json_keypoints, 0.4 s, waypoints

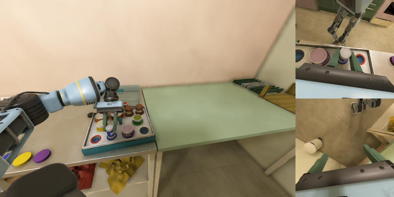R 340 -369 337, 0 0 -100, 0 100 0, 110. L 411 350 88, -63 -44 -64, -57 82 0, 31. Base. Head 30 32. Camera 211 44 451, 74 42 -53, 49 -87 0
{"right": {"points": [339.6, -368.9, 456.8, 339.7, -433.7, 336.7, 339.6, -303.7, 336.8]}, "left": {"points": [486.4, 402.7, 165.0, 396.2, 371.4, 88.0, 425.1, 329.5, 88.0]}, "base": [0.0, 0.0, 0.000], "head": [0.516, 0.562]}

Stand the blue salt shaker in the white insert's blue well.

{"right": {"points": [339.6, -368.9, 456.8, 339.6, -433.7, 336.7, 339.5, -303.7, 336.8]}, "left": {"points": [486.3, 402.7, 150.7, 397.1, 370.1, 73.5, 424.3, 330.6, 73.6]}, "base": [0.0, 0.1, 0.000]}
